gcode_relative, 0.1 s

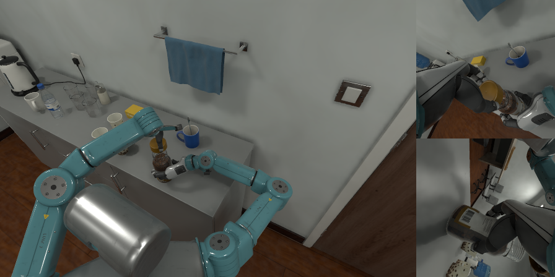R 589 -122 73, 77 47 -43, -52 85 0, 66, tips 15 6 125, 21 86 125, 4 88 125. L 586 -131 230, 0 0 -100, -100 -7 0, 57, tips 15 -12 124, 21 -82 125, 4 -84 125. Camera -50 -167 857, 68 -17 -71, -27 -96 -3

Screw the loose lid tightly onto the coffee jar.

T1 G91 G1 X0.0 Y0.0 Z0.0 A0.0 B0.0 C0.0 S68.2
T1 M100 (thumb) -0.4 -1.0 0.0
T1 M100 (index) -0.3 1.2 0.1
T1 M100 (middle) 0.0 1.1 0.0
T2 G91 G1 X0.7 Y1.4 Z-7.8 A0.4 B0.0 C0.7 S41.6
